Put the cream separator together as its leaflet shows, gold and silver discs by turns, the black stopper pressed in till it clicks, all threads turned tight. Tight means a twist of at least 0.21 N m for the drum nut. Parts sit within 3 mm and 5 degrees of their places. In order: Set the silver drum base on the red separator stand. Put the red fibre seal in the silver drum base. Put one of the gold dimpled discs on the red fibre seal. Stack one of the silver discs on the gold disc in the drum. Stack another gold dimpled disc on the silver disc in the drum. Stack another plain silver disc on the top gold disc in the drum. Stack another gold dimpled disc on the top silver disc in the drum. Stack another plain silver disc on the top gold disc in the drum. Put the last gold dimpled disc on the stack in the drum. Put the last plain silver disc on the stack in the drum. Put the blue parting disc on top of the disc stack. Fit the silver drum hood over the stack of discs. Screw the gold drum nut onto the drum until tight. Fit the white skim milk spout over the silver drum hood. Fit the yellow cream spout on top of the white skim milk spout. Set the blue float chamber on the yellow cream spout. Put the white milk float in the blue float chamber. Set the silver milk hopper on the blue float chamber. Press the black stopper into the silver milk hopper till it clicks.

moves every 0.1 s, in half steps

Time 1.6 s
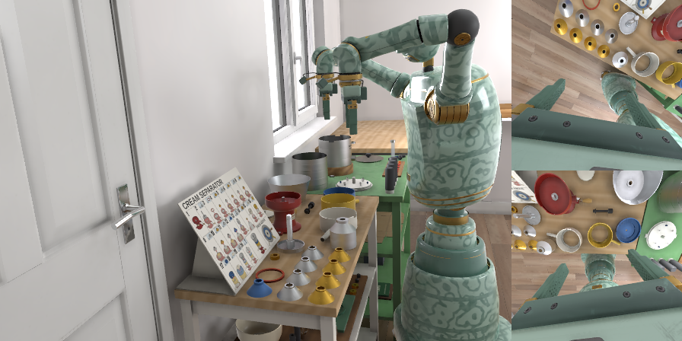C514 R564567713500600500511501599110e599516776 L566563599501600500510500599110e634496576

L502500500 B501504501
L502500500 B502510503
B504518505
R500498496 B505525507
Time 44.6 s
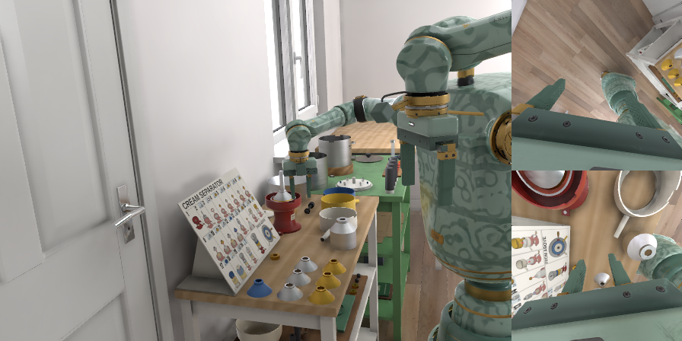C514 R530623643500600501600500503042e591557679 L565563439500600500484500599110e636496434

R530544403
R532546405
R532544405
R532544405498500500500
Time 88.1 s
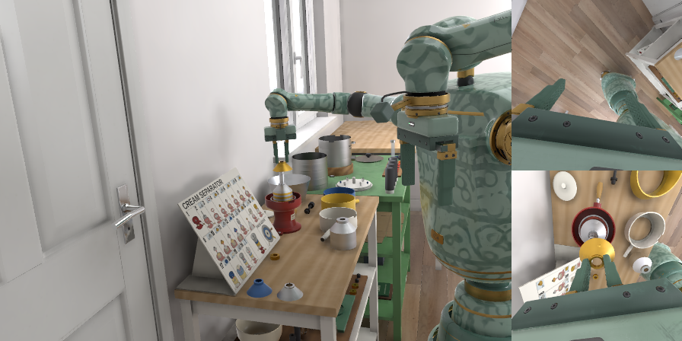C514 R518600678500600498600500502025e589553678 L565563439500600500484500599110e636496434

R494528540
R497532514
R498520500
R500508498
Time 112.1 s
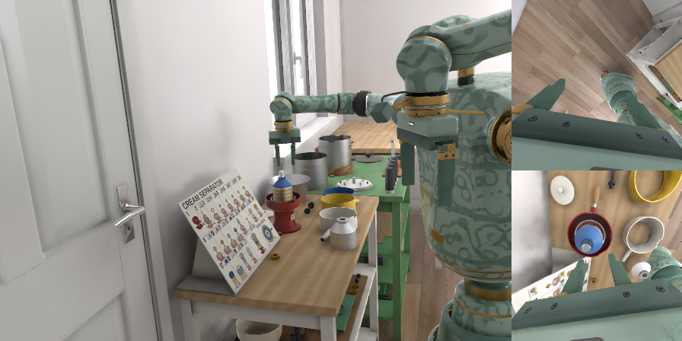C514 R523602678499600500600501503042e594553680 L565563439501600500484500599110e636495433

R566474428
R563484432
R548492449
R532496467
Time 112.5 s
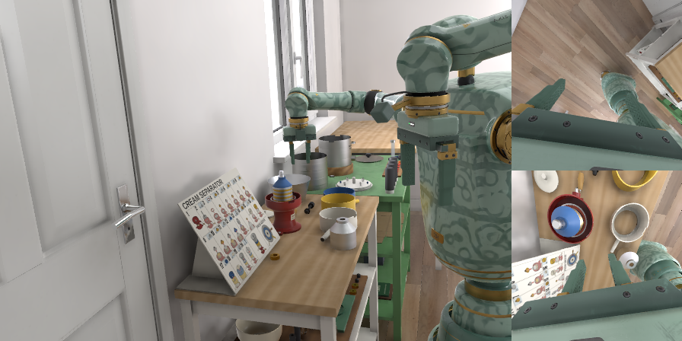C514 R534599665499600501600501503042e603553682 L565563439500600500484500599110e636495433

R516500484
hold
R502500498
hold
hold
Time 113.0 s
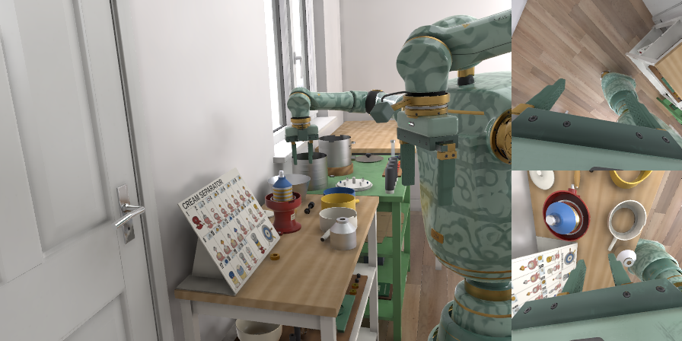C514 R535599664500600500600500503042e605553682 L565563439500600500484500599110e636495433

B500496499
B500488496
B501479493
R499502506 B501471490
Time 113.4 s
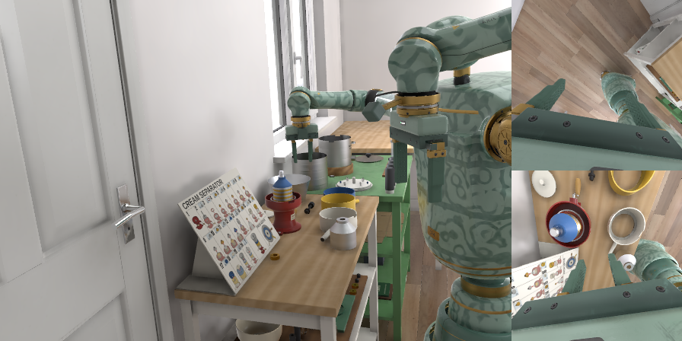C514 R536599672500600500600500501042e605553688 L562563446500600501485499599110e634495438

B500463487
B500457485
B501452483
B501448482
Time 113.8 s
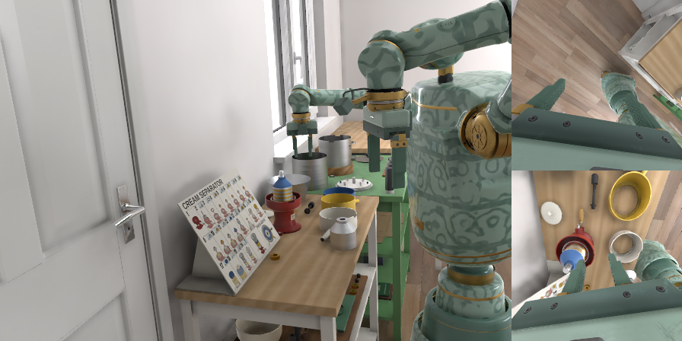C514 R539599695500600500600500497042e608553707 L555563469500600501490499600110e626495456

B500446482
B500446482
B500447482
B500449482
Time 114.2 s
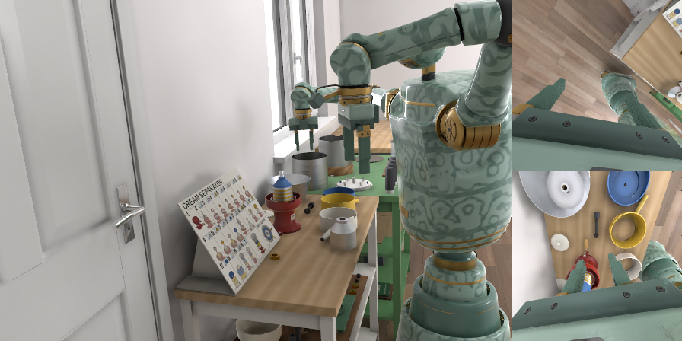C514 R543599724500600500600500491042e613553731 L547563497501600500495500600110e618495480

B501453484
B501459486
B500466488
B500473491
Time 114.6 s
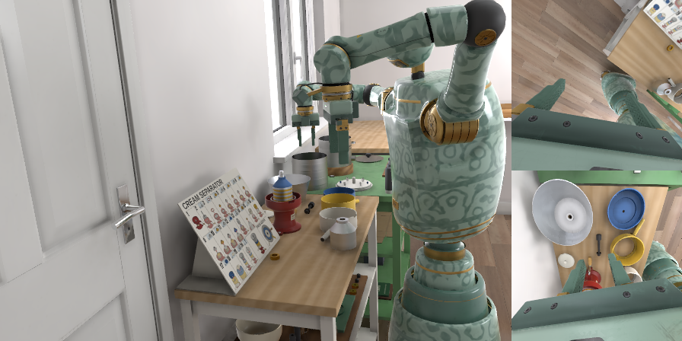C514 R548599744500600500599500487042e619553750 L542563517501600500499500600110e612495499

B500482494
B500491497
hold
hold
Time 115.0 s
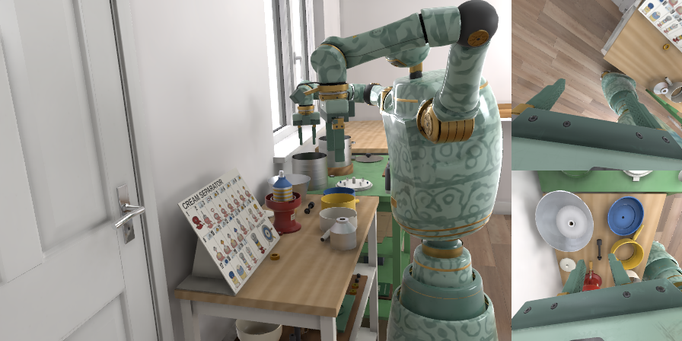C514 R549599748500600500599500487042e620553755 L542563521501600500500500600110e611495504

hold
hold
hold
hold
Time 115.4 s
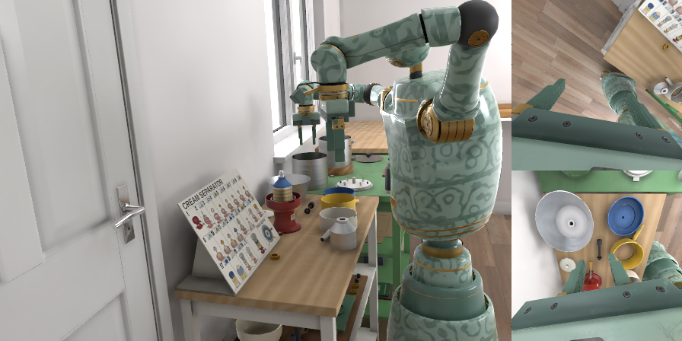C514 R549599748500600500599500487042e620553755 L542563521501600500500500600110e611495504

R504502484500500500514
R505508466
R508516441
R511522417
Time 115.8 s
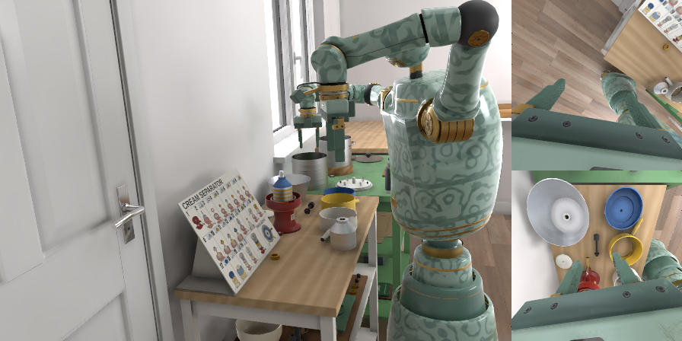C514 R550602739500600500599500487056e620553755 L542563521501600500500500600110e611495504

R512524399
R515526393500498500500
R515526391
R515526391
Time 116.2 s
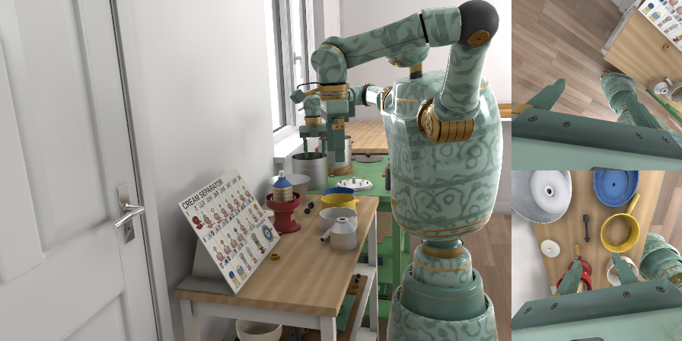C514 R552607716500600501599500487056e614553755 L542563521501600500500500600110e611495504

R513526391
R513526391
R513528393498498500500e419504482
R515528391
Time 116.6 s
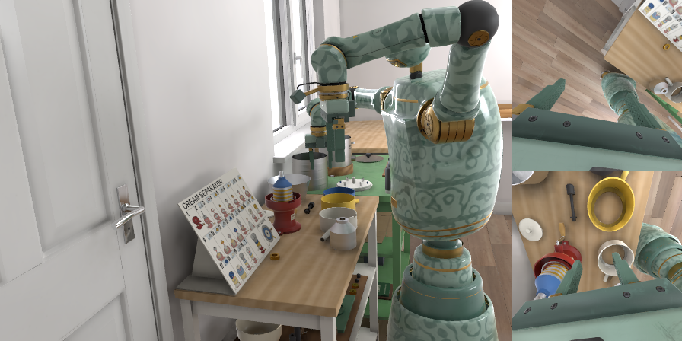C514 R555614693500600501599500488056e599555752 L542563521501600500500500600110e611495504

R515526391
R513526391
R513526393
R513526391498498502500
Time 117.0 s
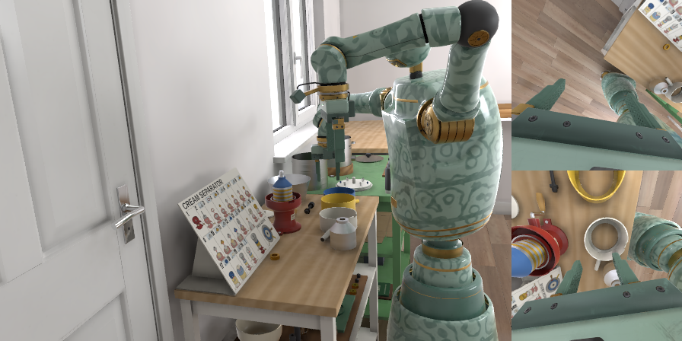C514 R558619670500600501599500488056e577559742 L542563521501600500500500600110e611495504

R513526391
R513528391
R513528391
R511526393
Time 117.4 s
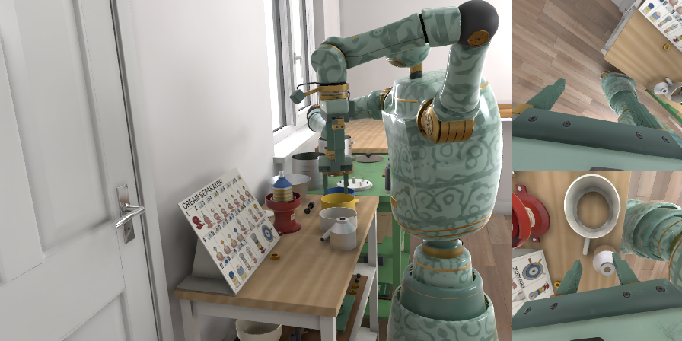C514 R561626647500600501599500489056e558567721 L542563521501600500500500600110e611495504

R512524403498498500500
R510524419
R505526448
R500526478
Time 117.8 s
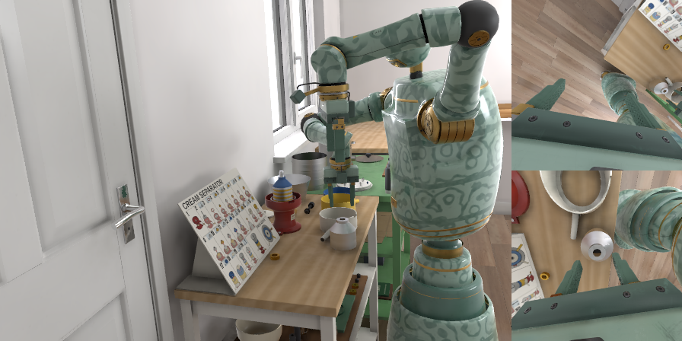C514 R562631633500600501599500490056e550572704 L542563521501600500500500600110e611495504

R500516496
hold
R500500500
hold
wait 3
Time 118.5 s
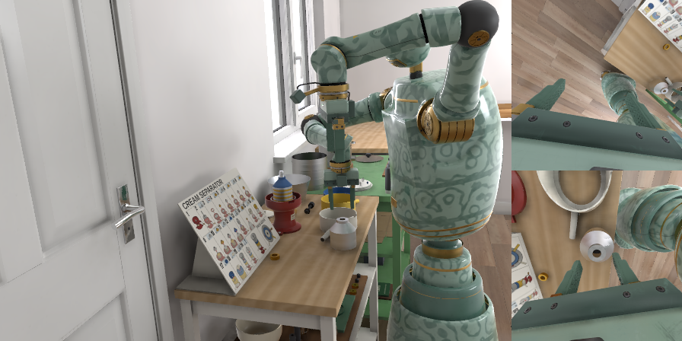C514 R562633633500600500599500490056e550574704 L542563521501600500500500600110e611495504

hold
R502498502
hold
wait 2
R500512498
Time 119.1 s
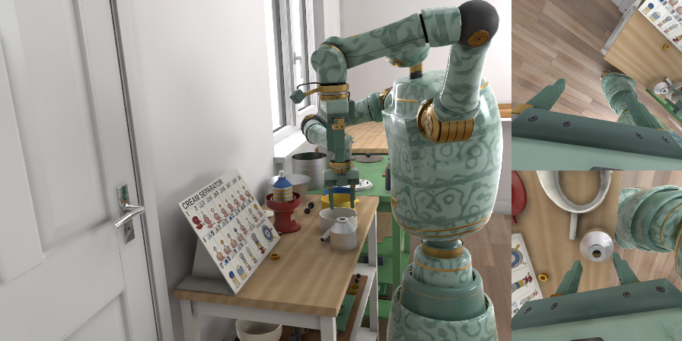C514 R562632633500600500599500490056e550574704 L542563521501600500500500600110e611495504

R500524498
R500536498
R500544498
R500540498
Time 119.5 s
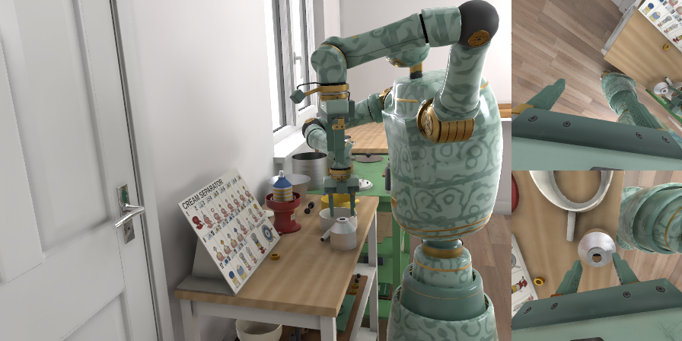C514 R562640632500600500599500490056e551578703 L542563521501600500500500600110e611495504

R502528500
R500514500
hold
hold
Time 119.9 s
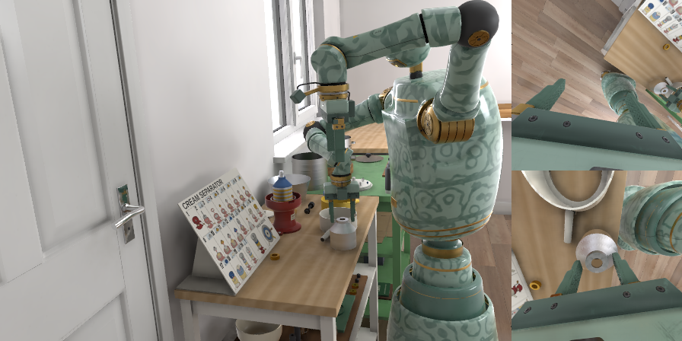C514 R562644632500600500599500490056e552580703 L542563521501600500500500600110e611495504

R502500500500500500460
R502500500500500500460
R502498500500500500460
R500498500500500500490
R500496500500500500490
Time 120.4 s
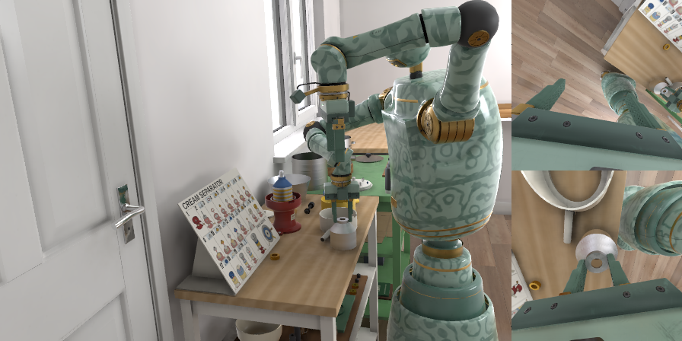C514 R562644632500600500599500490038e552580703 L542563521501600500500500600110e611495504

R500484500500500500490
R498466504
R486442515
R475424530
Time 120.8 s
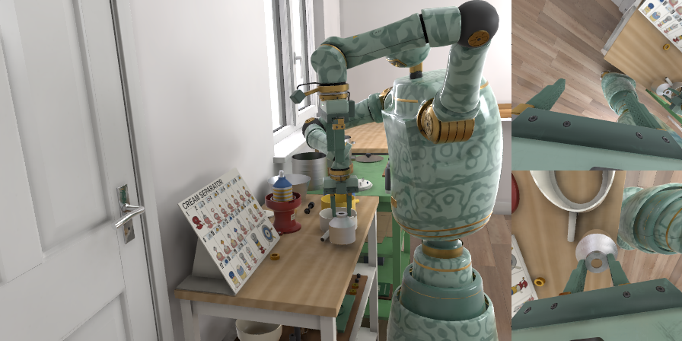C514 R561637634500600500599500490038e551576705 L542563521501600500500500600110e611495504

R463416542
R454416552
R450418557
R447420561
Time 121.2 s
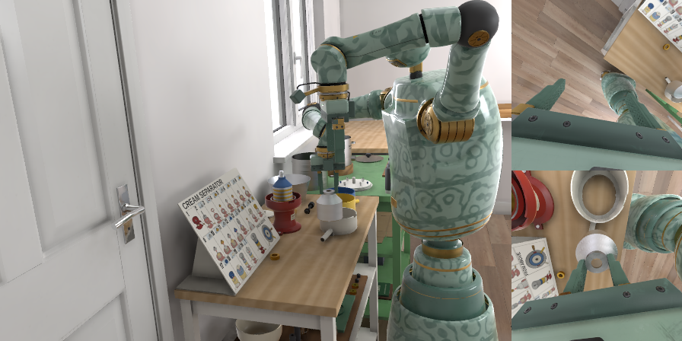C514 R552619644500600500599500490038e554562716 L542563521501600500500500600110e611495504

R445420561
R446420559
R448420559
R446422559
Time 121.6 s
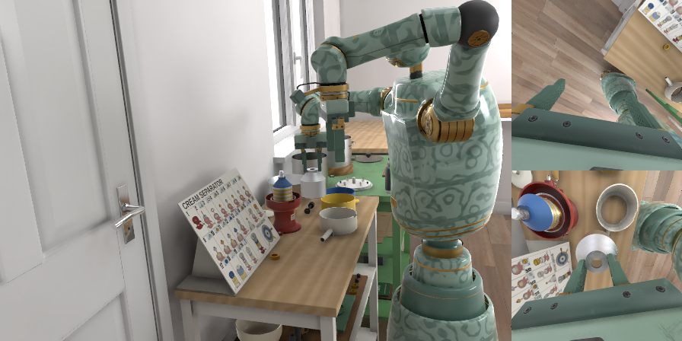C514 R540602657500600500599500490038e560550726 L542563521501600500500500600110e611495504

R445422561
R445424561
R441432564
R436444570502500500490
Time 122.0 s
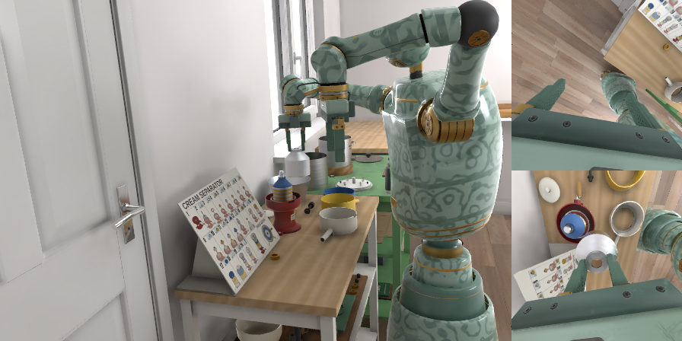C514 R530588668500600499599500490036e566541731 L542563521501600500500500600110e611495504

R438472570502500502490
R445504563502500502490
R461542542
R477568524
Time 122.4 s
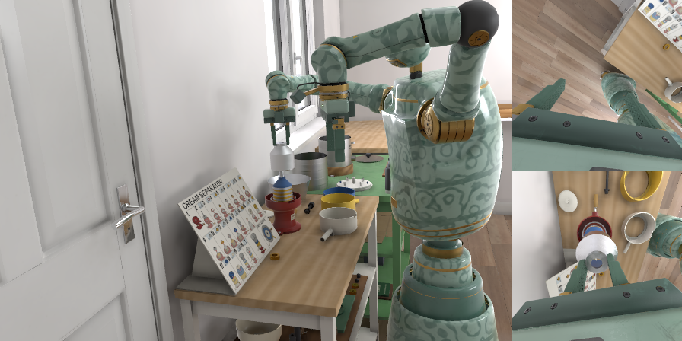C514 R517587683500600500600500490037e568540733 L542563521500600500500500600110e611495504

R491566509
R498546502
R502522500
hold
